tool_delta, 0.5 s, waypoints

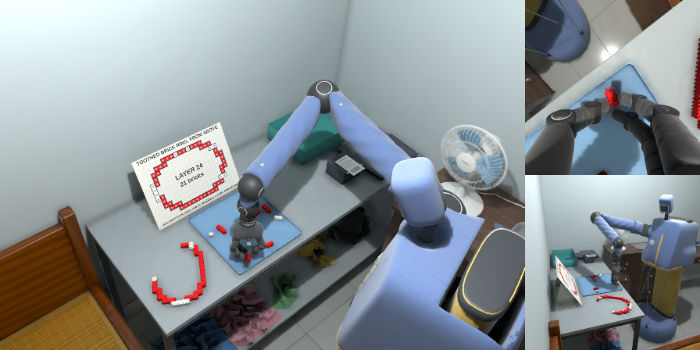R -8 1494 1134, 0 100 -1, -100 0 0, 8, tips 0 -16 177, 15 19 179, -15 9 177. Base. Camera 2320, 2 69 72, 100 -3 0

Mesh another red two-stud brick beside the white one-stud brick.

R536688491500501515492t500503499i500496499m500500500 B500500500
